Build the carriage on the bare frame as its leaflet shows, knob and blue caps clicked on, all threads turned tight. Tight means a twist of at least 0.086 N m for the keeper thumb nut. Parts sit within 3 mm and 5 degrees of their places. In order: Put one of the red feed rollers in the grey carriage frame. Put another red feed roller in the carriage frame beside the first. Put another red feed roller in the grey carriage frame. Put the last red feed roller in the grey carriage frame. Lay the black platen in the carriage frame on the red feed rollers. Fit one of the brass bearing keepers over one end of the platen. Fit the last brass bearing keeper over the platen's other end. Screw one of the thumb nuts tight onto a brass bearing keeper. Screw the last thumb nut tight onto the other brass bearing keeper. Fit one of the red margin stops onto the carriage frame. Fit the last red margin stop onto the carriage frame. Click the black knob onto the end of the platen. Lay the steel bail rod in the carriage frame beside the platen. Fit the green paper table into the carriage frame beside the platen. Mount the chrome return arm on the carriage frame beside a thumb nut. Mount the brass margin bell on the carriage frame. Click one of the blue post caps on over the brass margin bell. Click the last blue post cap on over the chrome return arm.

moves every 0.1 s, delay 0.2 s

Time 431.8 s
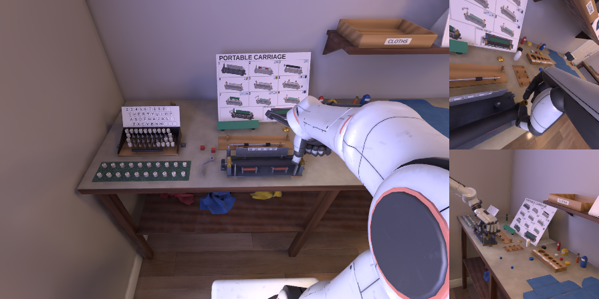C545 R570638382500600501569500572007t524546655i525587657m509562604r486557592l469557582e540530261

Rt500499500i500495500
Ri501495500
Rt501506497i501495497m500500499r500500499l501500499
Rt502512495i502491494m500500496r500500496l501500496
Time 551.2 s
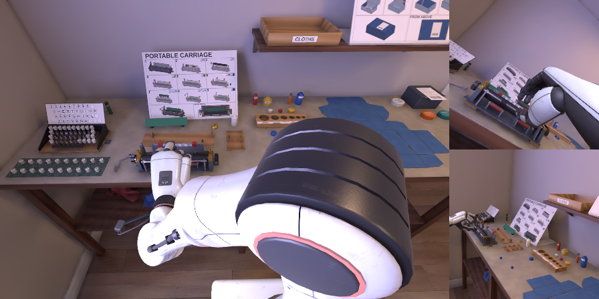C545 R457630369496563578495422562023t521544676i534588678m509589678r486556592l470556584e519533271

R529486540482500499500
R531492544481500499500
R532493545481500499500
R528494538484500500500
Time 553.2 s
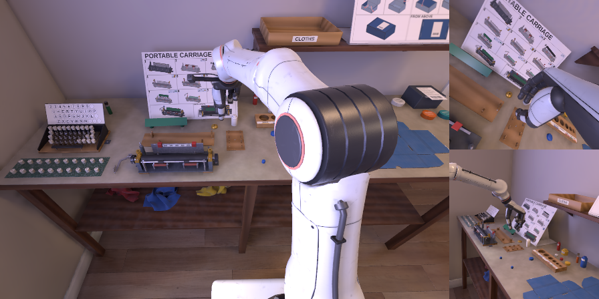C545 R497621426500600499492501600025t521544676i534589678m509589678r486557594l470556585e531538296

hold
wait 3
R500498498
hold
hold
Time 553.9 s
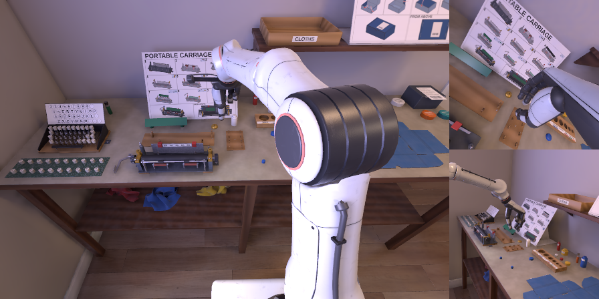C545 R497621426501600500492500600025t521544676i534589678m509589678r486557594l470556585e531538295

hold
B501502500
B503508500
B506519500
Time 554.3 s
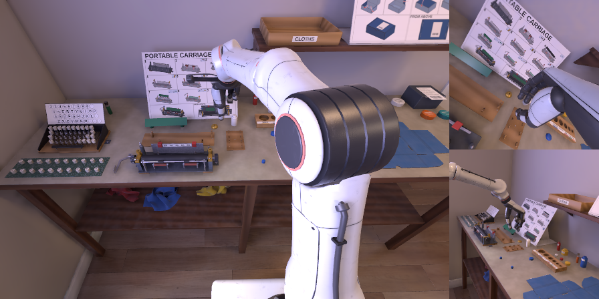C545 R497621426501600500492500600025t521544676i534589678m509589678r486557594l470556585e531538295

B511531501
B515542501
B517549501
B519556501
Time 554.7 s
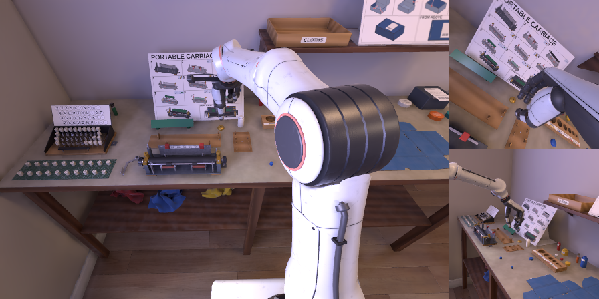C545 R497621426500600500492500600025t521544676i534589678m509589678r486557594l470556585e533538295

B520558501
B521560501
B521558501
B519553501
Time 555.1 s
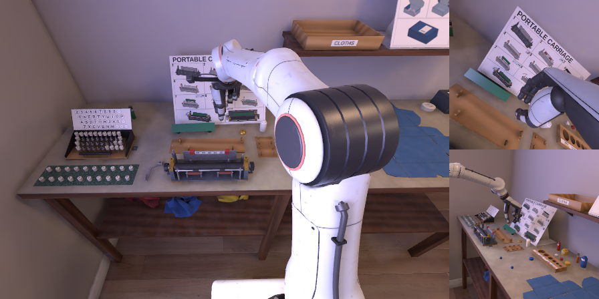C545 R497621426501600500492500600025t521544676i534589678m509589678r486557594l470556585e534538294

B516547501
B513537501
B510527500
B506516500
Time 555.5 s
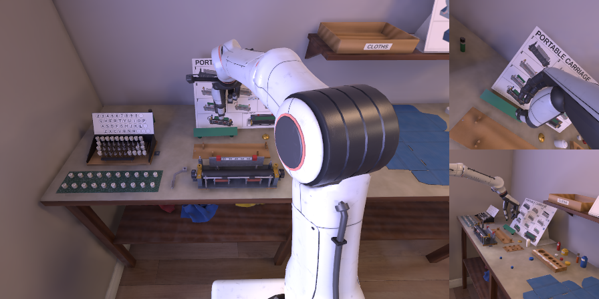C545 R497621426501600500492500600025t521544676i534589678m509589678r486557594l470556585e532538295

hold
hold
hold
hold
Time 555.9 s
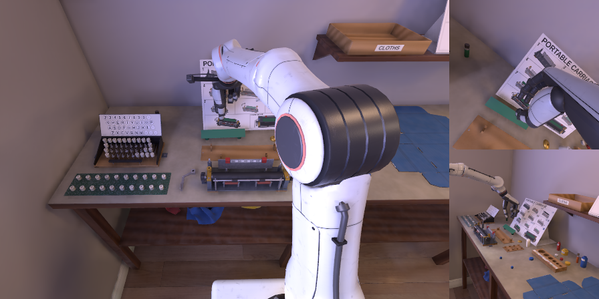C545 R497621426501600500492500600025t521544676i534589678m509589678r486557594l470556585e531538295

hold
hold
hold
R504514499
R508528499500500501500
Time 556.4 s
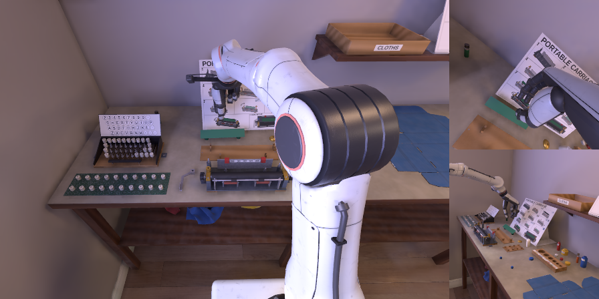C545 R497621426501600500492500600025t521544676i534589678m509589678r486557594l470556585e531538295

R507532499
R504525499
R501514499
hold
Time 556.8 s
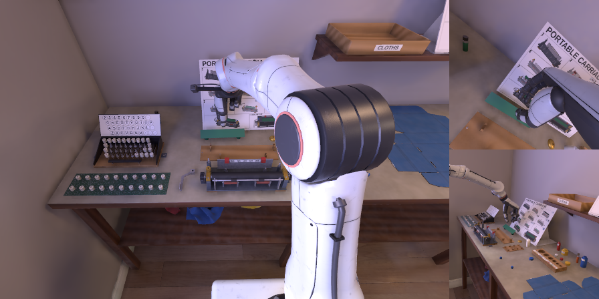C545 R499630426500600499492501600025t521544676i534589678m509589678r486557594l470556585e531538297

hold
hold
R499510499501501500500
R498521500501503500500
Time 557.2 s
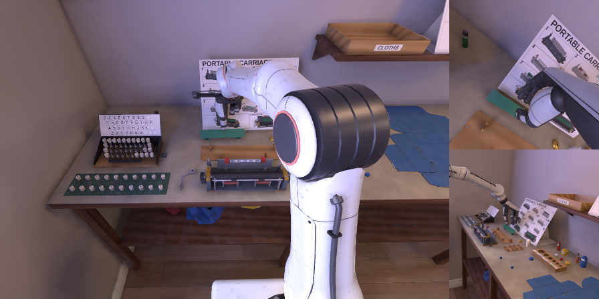C545 R499634426500600500492500600025t521544676i534589678m509589678r486557594l470556585e531539298

R499522500
R500514500
R501506498
R501501498
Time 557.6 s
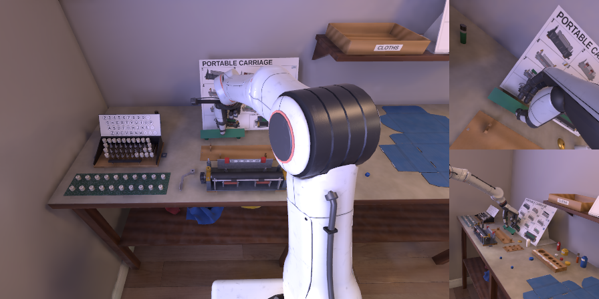C545 R498641426500600500495500600025t521544676i534589678m509589678r486557594l470556585e530540300

hold
hold
Rt500501500i499498500m500498500
Rt500503500i499496500m500495500
hold
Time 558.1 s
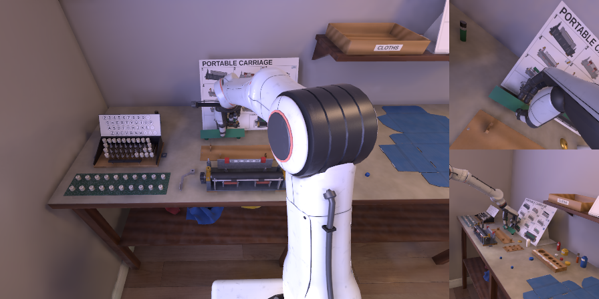C545 R498643426500600500495500600024t521544676i534589678m509589678r486557594l470556585e530540300

Rt500503500i500496500m500495500
Rt500503500i500496500m500495500
Ri500496500m500495500
Rt500503500i500496500m500495500
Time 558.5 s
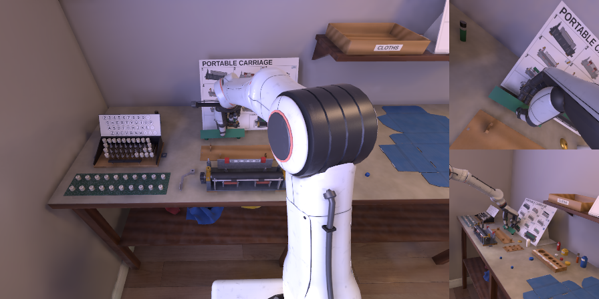C545 R498643426500600500495500600015t521548676i533584678m509583678r486557594l470556585e530540300

Rt500503501i500496501m500495500
Ri500496500m500495500
Rt500501500i500495500m500495500
Rt500503499i500498499m500498499
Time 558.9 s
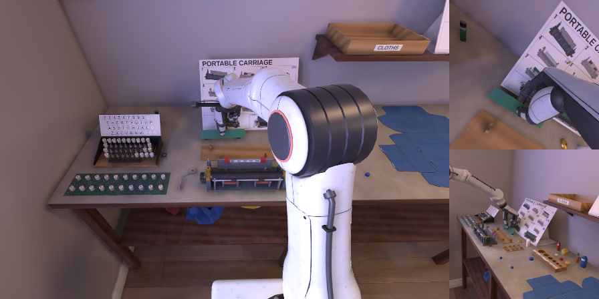C545 R498643426500600500495500600006t522551677i533579678m509577678r486557594l470556585e530540300

Rt500509498i499497499m500497498r500500498l501500498
Rt501514496i499495498m500495497r500500496l501500496
Rt501515496i499494498m499494497r500500496
Rt501512496i499492497m499494497r500500496l501501496
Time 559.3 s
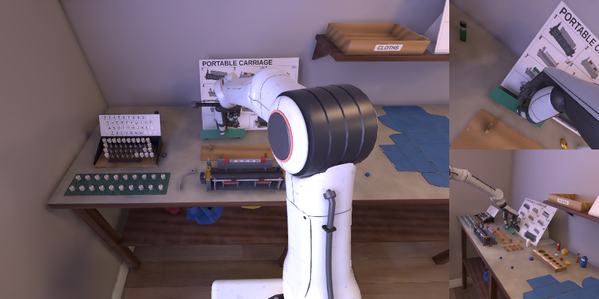C545 R498643426500600500495500600002t521553676i533576678m509576678r486557592l470556584e530540300

Rm499494497r500500496l501501496
Rm500493497r499500496
Rr499501496l500501497
Ri498494498r500501496l500501497
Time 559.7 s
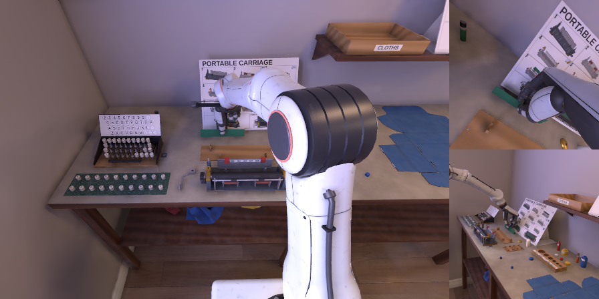C545 R498643426500600500495500600000t522556676i533574677m508574677r487557587l470557579e530540300

R501497499
R501490499t501512496m499494497r500501497l500501497
R501481499
R501469499
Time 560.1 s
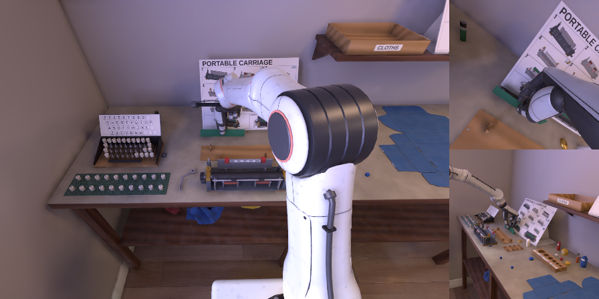C545 R498642426500600500495500600000t522556676i533574677m509573677r487557583l470558575e530540300

R502460497499500500500r499502499l500501498
R506458487495500500500
R511466474491500500500
R516481464487500500500r500502499
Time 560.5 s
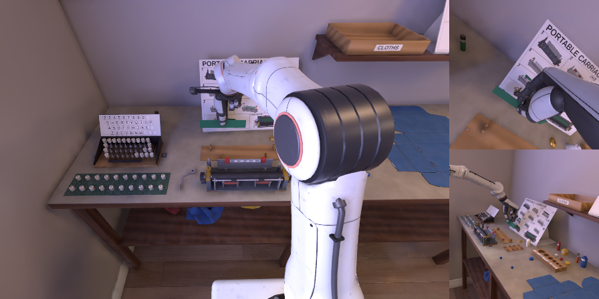C545 R500626424500600498495502600000t522556676i533575677m509574677r486559580l469559572e531537295

R519493456484501500500
R520500453483501499500
R521501452483500499500
R521501451482500499500
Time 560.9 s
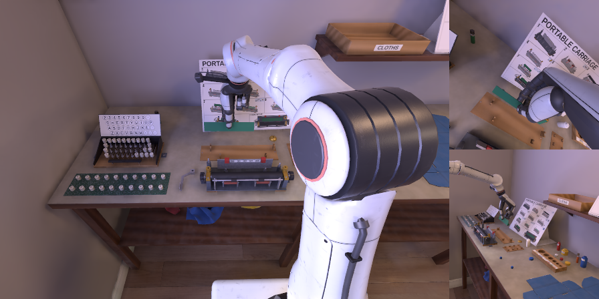C545 R506621408500598481496519598000t522556676i533574677m509574677r486561580l469560572e534535289

R521502453482501499500
R520503454483501499500
R519507455483501499500
R515515466487500499500
